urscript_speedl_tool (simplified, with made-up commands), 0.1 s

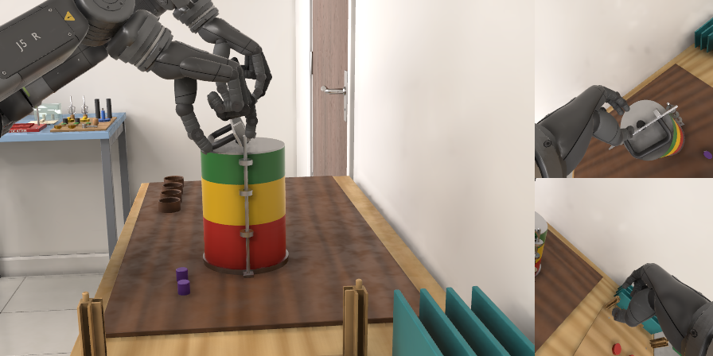R -54 155 868, 25 97 7, 93 -26 26, 28, tips 15 17 124, 15 77 126, 7 44 74, -10 40 66, -22 39 59. L -49 145 1201, 2 100 0, -100 2 -4, 30, tips 15 -25 124, 24 -69 125, 6 -70 125, -10 -40 66, -22 -39 60. Base. Camera 456, 0 24 97, 100 2 0

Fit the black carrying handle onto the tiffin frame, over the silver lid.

right: speedl(in_tool([0.000, 0.000, 0.000, 0.00, 0.00, 0.00]), a=5)
right: rq_move(179)
right: set_thumb([0.000, 0.000, 0.000])
right: set_index([0.000, 0.000, 0.000])
right: set_middle([0.000, 0.000, 0.000])
right: set_ring([0.000, 0.000, 0.000])
right: set_little([0.000, 0.000, 0.000])
left: speedl(in_tool([0.006, 0.119, 0.054, 0.62, -0.01, -0.09]), a=5)
left: rq_move(157)
left: set_thumb([0.000, 0.000, 0.000])
left: set_index([0.000, 0.000, 0.000])
left: set_middle([0.000, 0.000, 0.000])
left: set_ring([0.000, 0.000, 0.000])
left: set_little([0.000, 0.000, 0.000])
set_base([0.000, 0.000, 0.00])
